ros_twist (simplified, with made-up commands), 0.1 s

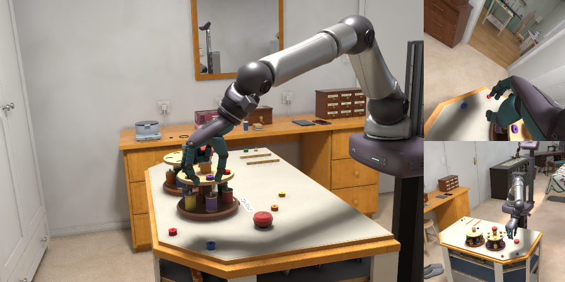R 712 287 164, -1 0 -100, 99 -15 -1, 31, tips 14 24 124, 24 70 125, 6 70 125, -10 40 66, -21 39 59. Base. Camera 852 1077 432, -19 -96 -23, -98 20 -5

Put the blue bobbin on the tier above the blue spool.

twist: {linear: {x: 0.008, y: 0.071, z: -0.203}, angular: {x: 0.07, y: 0.00, z: 0.18}}
gripper: {position: 0.031}
thumb: {thumb_x: 0.000, thumb_y: 0.000, thumb_z: 0.000}
index: {index_x: 0.000, index_y: 0.000, index_z: 0.000}
middle: {middle_x: 0.000, middle_y: 0.000, middle_z: 0.000}
ring: {ring_x: 0.000, ring_y: 0.000, ring_z: 0.000}
little: {little_x: 0.000, little_y: 0.000, little_z: 0.000}
cmd_vel: {linear: {x: 0.000, y: 0.000}, angular: {z: 0.00}}
